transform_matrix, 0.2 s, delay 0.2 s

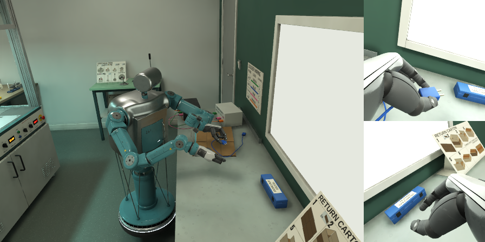R 729 -82 182, 33 77 -55, 92 -40 -1, 12, tips 15 27 125, 15 66 126, 6 43 74. L 636 89 178, 76 -32 -57, -39 -92 0, 9, tips 16 -31 124, 15 -64 126, 7 -45 63. Base. Camera 1299 -1043 867, -60 70 -39, 77 63 -5
right matrix: 0.223 0.916 0.333 0.729 0.498 -0.401 0.769 -0.082 0.838 -0.006 -0.546 0.182; gripper: 0.012; thumb: 0.015 0.027 0.125; index: 0.015 0.066 0.126; middle: 0.006 0.043 0.074
left matrix: 0.527 -0.387 0.757 0.636 -0.220 -0.922 -0.318 0.089 0.821 0.001 -0.571 0.178; gripper: 0.009; thumb: 0.016 -0.031 0.124; index: 0.015 -0.064 0.126; middle: 0.007 -0.045 0.063
base: 0.000 0.000 0.000

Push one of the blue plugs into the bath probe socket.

right matrix: 0.200 0.928 0.314 0.778 0.493 -0.372 0.786 -0.031 0.847 -0.002 -0.532 0.182; gripper: 0.013; middle: 0.006 0.044 0.075
left matrix: 0.536 -0.351 0.768 0.622 -0.204 -0.937 -0.285 0.097 0.819 -0.004 -0.573 0.173; gripper: 0.000; thumb: 0.018 -0.049 0.118; index: 0.019 -0.045 0.119; middle: 0.007 -0.045 0.062
